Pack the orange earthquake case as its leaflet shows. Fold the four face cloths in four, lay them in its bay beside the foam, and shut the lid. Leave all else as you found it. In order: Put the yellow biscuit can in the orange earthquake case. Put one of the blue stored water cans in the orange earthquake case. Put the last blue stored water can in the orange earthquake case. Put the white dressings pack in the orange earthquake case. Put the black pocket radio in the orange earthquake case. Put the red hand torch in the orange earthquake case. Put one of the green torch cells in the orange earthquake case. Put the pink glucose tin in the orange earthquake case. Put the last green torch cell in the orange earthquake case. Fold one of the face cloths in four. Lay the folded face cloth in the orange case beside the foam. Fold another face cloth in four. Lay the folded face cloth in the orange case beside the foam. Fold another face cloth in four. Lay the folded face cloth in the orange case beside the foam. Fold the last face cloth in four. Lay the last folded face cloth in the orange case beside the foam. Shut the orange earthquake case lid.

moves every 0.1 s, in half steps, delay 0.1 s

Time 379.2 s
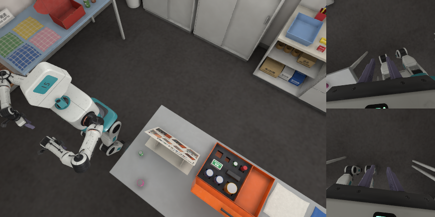C566 R235873383500600500429500571044e210808454 L317866330500600500432500573041e381779296

B501500511
B504500518
B506500525
R500500498 B507500531
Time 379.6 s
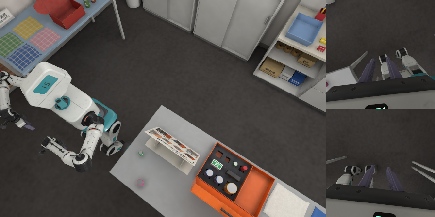C566 R236872380500600500427500569044e208808449 L319866329500600500430500571041e384779297

B507500537
L502500500 B508500543
B510501549
R500500498 B511501555
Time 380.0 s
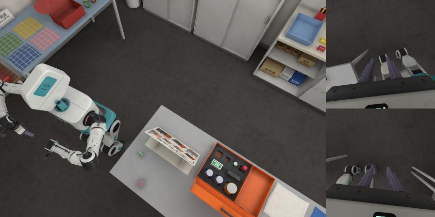C566 R238872366500600500420500560044e202808432 L327866325500600500422500563041e395779300

B511501560
B512500564
B513500568
B514501572
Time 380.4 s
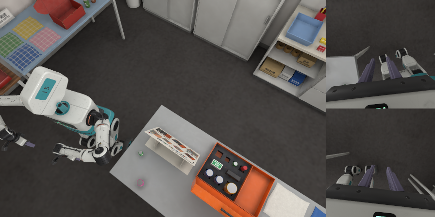C566 R245872343500600500411500545044e198808402 L340866319499600500412500548041e411779307

B515501576
B515501578
B515501580
B516502582
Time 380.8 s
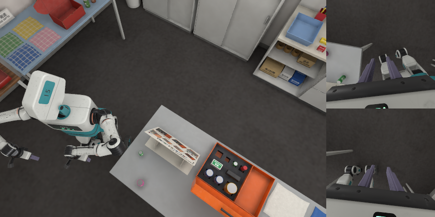C566 R259872318500600500403500523044e200808364 L357866316499600500404499526041e430779320

L502500500 B516502583
R502500498 B516501584
B516501584
B516501583
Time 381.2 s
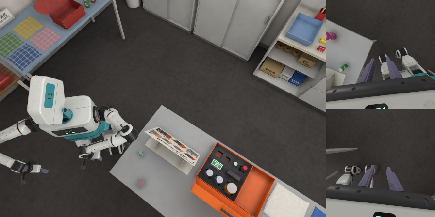C566 R282872294500600500400500498044e213808324 L377866317499600500400499501041e446779340

B516501581
B515501580
B515501578
B514501575
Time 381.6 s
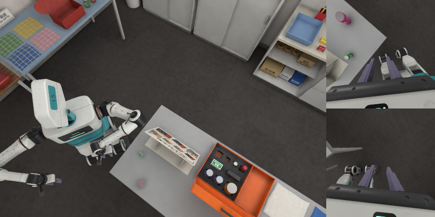C566 R309872277500600501404500473044e235808289 L395866323500600500403499476041e457779362

B514501571
B513501568
R498500500 B512501564
B511501559
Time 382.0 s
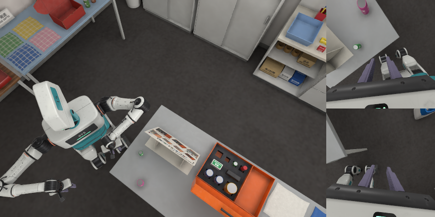C566 R336872268500600500412500452044e261808263 L410866332500600500411499455041e461779384

B511500554
B510500548
B508500542
B507500537
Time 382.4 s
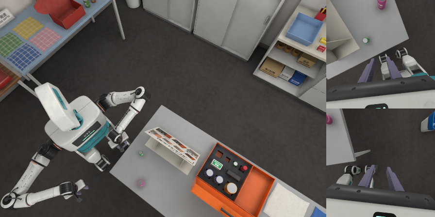C566 R357872265500600500421500438044e284808248 L419866340500600500419499441041e461779400

B506500531
R498500500 L500500498 B504500524
B503500517
L498500500 B502500510
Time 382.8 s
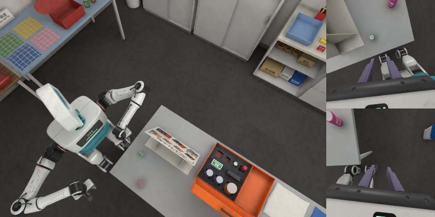C566 R370873265500600500428500431044e299808241 L424866346500600500425499433041e460779410

hold
hold
hold
hold
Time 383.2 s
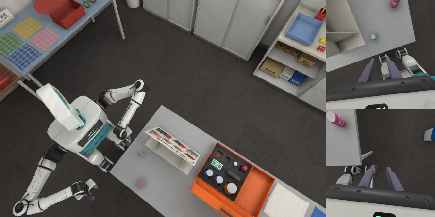C566 R372872265500600500429500430044e301808240 L425866347500600500427500432041e460779411

hold
R520502503500500500526 L507506497500502500515
R541504507 L513512494
R563506511 L520518489500504500500
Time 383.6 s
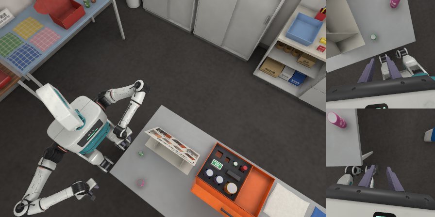C566 R374873266500600500429500430044e303808240 L426867347500600500426500433041e460779411

R577508515 L523522486500506500500
R580508516 L525526486500506500500
R581508514 L525526486500506500500
R583508514 L525524486500506500500
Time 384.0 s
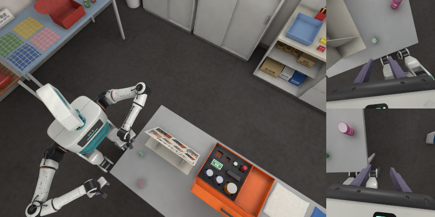C566 R391874269499600500429500430070e320805238 L431872344500600500423500436056e462783409

R582508516e579492512 L525522486500506500500
R582508516e578490518 L527524486498506500500
R583506514 L525524486498506500500
R583508514 L525524486500506498500
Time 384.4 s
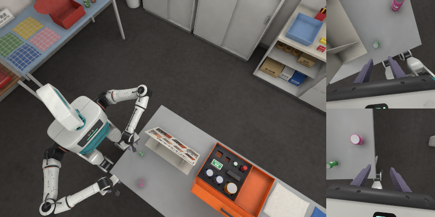C566 R409876272499600500429500430070e339804240 L436877341499600500420499439056e463787407

R583508514 L525526486500506498500
R581510514498502498500 L522528488500506500500
R580510516 L520528487500506500500e504510489
R577520515 L518528487
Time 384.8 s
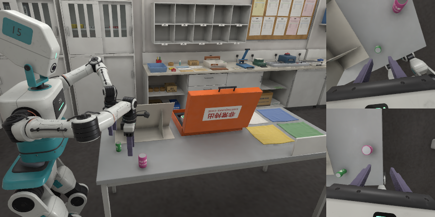C524 R457666485499600499502499400070e428593413 L420671538499600500485500401056e387578601

R540530560502500499500 L519528504
R534540552 L517528503
R529540543 L514526503
R522536533 L509522503
